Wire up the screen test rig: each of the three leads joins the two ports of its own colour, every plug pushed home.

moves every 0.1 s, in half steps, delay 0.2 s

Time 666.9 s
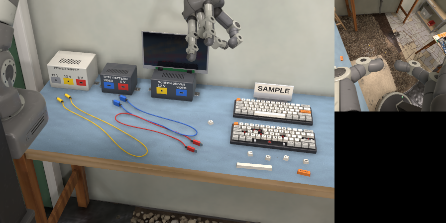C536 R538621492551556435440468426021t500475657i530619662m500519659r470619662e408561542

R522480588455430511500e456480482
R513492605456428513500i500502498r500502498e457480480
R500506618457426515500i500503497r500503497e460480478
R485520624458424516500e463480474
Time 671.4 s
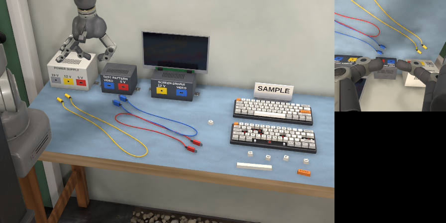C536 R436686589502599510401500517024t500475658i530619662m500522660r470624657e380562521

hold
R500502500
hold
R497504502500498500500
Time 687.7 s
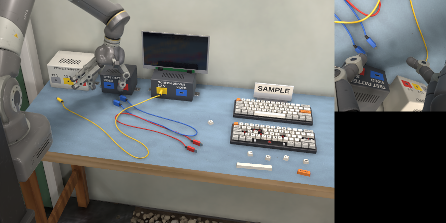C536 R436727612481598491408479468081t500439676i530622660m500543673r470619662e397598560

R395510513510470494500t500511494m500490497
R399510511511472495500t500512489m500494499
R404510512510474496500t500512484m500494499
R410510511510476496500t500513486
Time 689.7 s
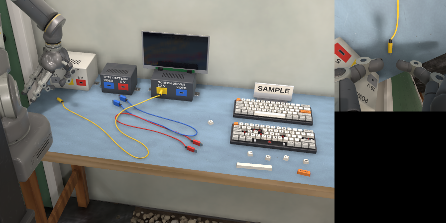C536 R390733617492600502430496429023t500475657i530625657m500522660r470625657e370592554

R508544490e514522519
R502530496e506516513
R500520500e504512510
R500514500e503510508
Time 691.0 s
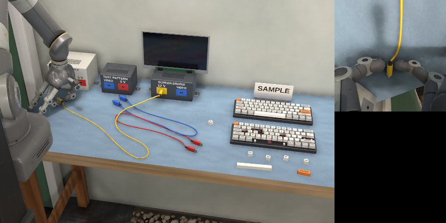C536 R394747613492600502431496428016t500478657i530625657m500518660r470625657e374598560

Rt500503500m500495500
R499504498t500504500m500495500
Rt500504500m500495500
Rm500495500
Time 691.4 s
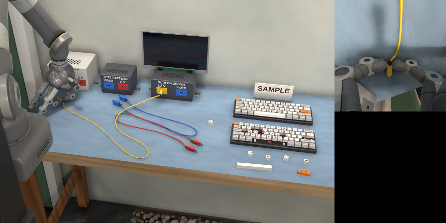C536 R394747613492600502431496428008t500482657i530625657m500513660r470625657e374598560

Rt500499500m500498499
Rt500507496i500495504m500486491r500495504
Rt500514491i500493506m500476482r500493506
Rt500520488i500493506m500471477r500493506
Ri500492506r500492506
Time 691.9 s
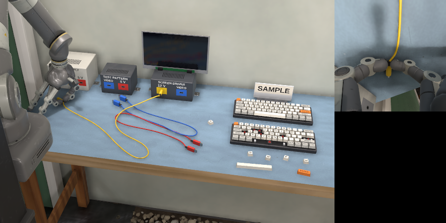C536 R394747613492600502431495428002t500483657i530624657m500509659r470624657e374598560

Ri500492506m500473480r500492506
Rt500517490i500492506m500475482r500492506
Rt500515492i500492505m500477485r500492505
Rt500513493i500492505m500480488r500492505
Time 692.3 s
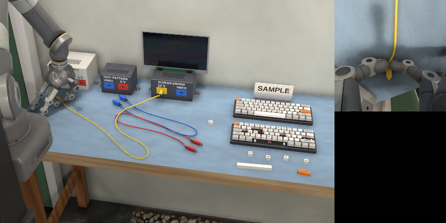C536 R394748613491600502431495428000t500485657i530616664m500507658r470614665e375598560

Rt500511494i500492505m500483490
R501500502t500509495i500493505m500486492
R501490502t500507497i500494504m500489495r500499500
R503476501t500505498i500498502m500493497r500503498
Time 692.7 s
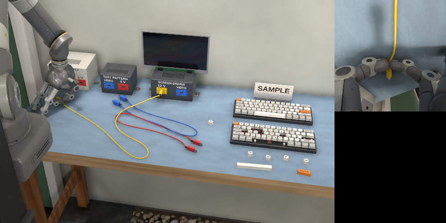C536 R394747613491600501431494428000t500485657i530612666m500507659r470607670e375598560

R502460499t500503499i500502499m500495498r500506496
R500450500500504500500t500504498i500505497r500507496
R498454501493516504500i500504497r500505497
R499468503488526507500
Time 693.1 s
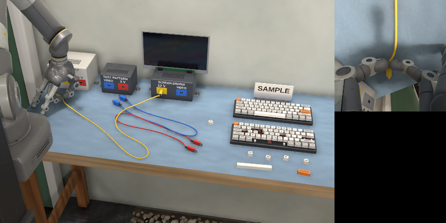C536 R394742613491600502431495428000t500485658i530610669m500507660r470609669e374595557

R498484504486528508500i500502498r500502499
R498494504487530510500i500502498r500502499
R499498503489532512500i500502498r500502499
R501498502488534515500i500502498r500503498
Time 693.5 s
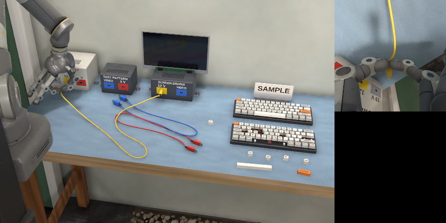C536 R393735613486599497420487441000t500485658i530613666m500507660r470614666e374593556

R499498503491532515500i500502499r500504496
R499498503491532515500i500502499r500504497
R499498503491532515500
R499498503493532516500
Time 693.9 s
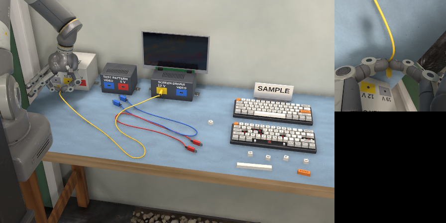C536 R393734614475597493410474465000t500485658i530616664m500507660r470617664e379595558

R500498500495532515500
R500496500495532515500
R498498501496532517500
R500500500497532518500
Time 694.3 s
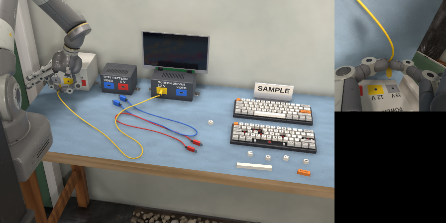C536 R392734614463593495408463490000t500485658i530617663m500507660r470619662e385596560

R500500500499532517500t500505497m500493496
R500506504500528514500i500499501r500501499
R500520512499518510500
R502530515499508506500t500506496i500498502m500491495
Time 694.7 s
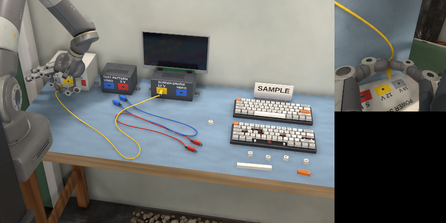C536 R392734615451587504414451514000t500485658i530617663m500507660r470619662e392596559

R502520511499504503500t500507496i500497502r500501499
R501506502i500497502m500490494r500500499
Rt500508496i500497502m500489494r500499501
Ri500494504m500488493r500498501
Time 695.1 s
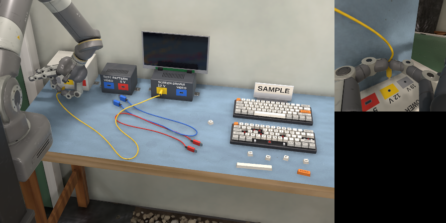C536 R392738617447585508418447522000t500485658i530615665m500507660r470617664e396600562

Rt500509495i500493505r500499501
Ri500509493m500487492r500507494
Ri500516487r500512490
Ri500515488r500508493
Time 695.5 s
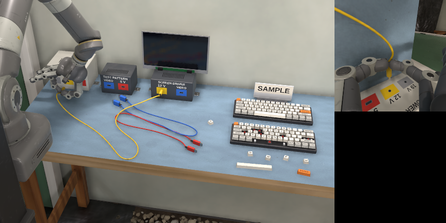C536 R392738617447585508418447522000t500485658i530609669m500507660r470614666e396600562

Ri500509492r500507494
Rr500506494
hold
hold
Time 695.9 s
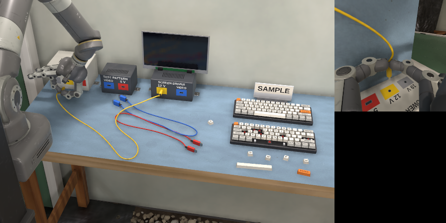C536 R392738617447585508418447522000t500485658i530624657m500507660r470621660e396600562

hold
hold
hold
R504500521498500501500
R507500542498500504500
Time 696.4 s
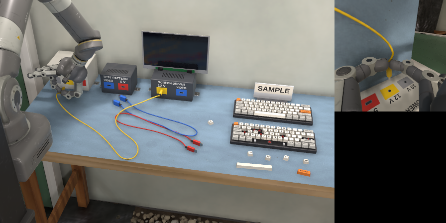C536 R392738617447585508418447522000t500485658i530626655m500507660r470622660e396600562

R509500544
R508500535
R505498523
R502500515
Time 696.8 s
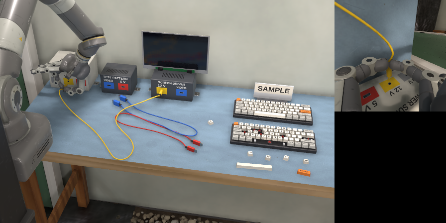C536 R394738625446584507419446522000t500485658i530626655m500507660r470622660e397605565

R503500512500500500500r500507494
R504500514
R503500517
R502500515r500506494
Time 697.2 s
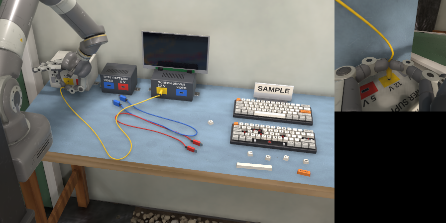C536 R394738628446584507419446521000t500485658i530626655m500507660r470624658e398607566

Rr500505494
hold
R505498511r500500499
hold
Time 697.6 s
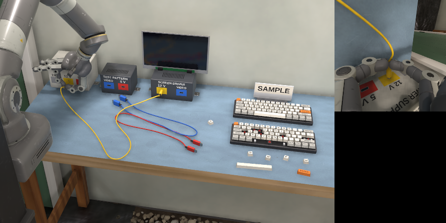C536 R394738629446584506419446522000t500485658i530626655m500507660r470628653e398608566

Rr500501499
R504500514r500506493
R506500517
R506498522r500505494
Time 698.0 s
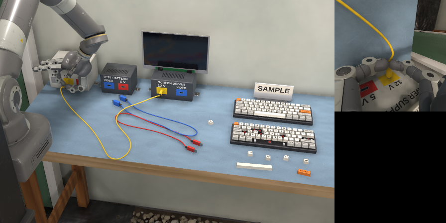C536 R394738629446584506419446522000t500485658i530626655m500507660r470626655e398608566

R506498525r500505495
hold
R505498516r500503497
hold
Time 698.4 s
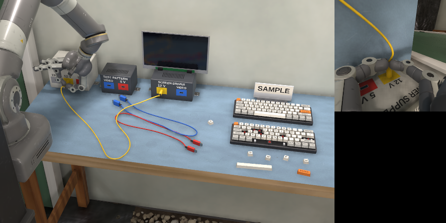C536 R394738630446584506419446522000t500485658i530626655m500507660r470630651e398609567

hold
R505498511
R503498505
R503498501
R501498497
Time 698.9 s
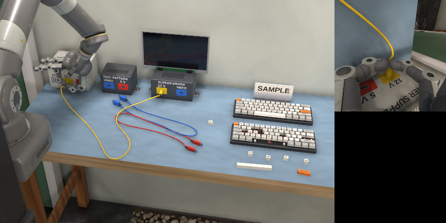C536 R394738630446584506419446522000t500485658i530626655m500507660r470631650e398609567

R500500496r500495505
hold
hold
Rt500480511m500515506
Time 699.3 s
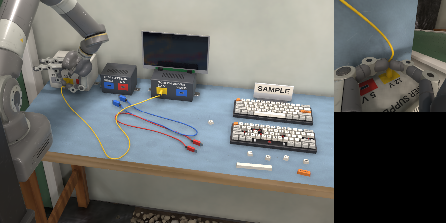C536 R394738630446584507419446522000t500485658i530626655m500507660r470629653e398608566

Rt500467513m500516508
R501500497t500466512m500516507
Rt500491507m500515506
Rt500516501m500505504
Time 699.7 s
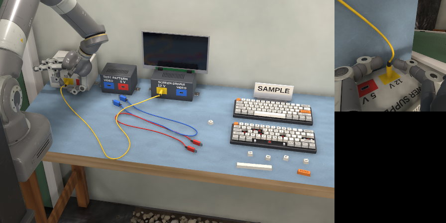C536 R394738629446584507419446522029t500466669i530626655m500519666r470627655e398608566

Rt500525499m500500504
Rt500523497m500497504
Rt500514498m500499503
Rt500506502m500502504
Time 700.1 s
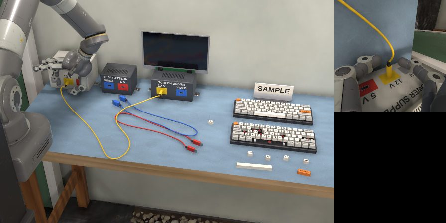C536 R394738629446584507419446522029t500474673i530626655m500526671r470627655e398608566

Rt500499504m500504504
Rm500504504
Rt500498502m500503502
R501496497
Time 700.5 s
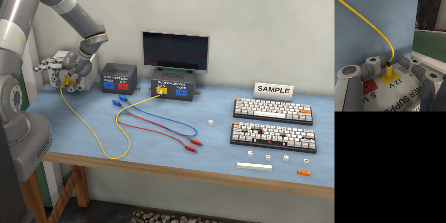C536 R394738629446584507419446522024t500481674i530626655m500528676r470627655e398608566

R505476490
R509454480
R513440468499496498500
R518438461500492496500
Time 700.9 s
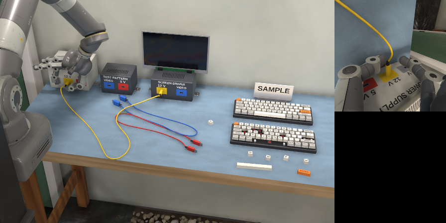C536 R395735628446584507419446522028t500479676i530626655m500530678r470627655e398606565

R534458467498482489500
R547482478498474482500
R553498486499470479500
R552500489500468481500
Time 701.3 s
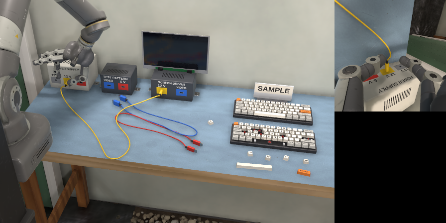C536 R401724620451587502414451514028t500479676i530626655m500530678r470627655e397596559

R554502488502468480500
R555502490503470479500
R551502487503470479500e492496498
R553502486506470480500
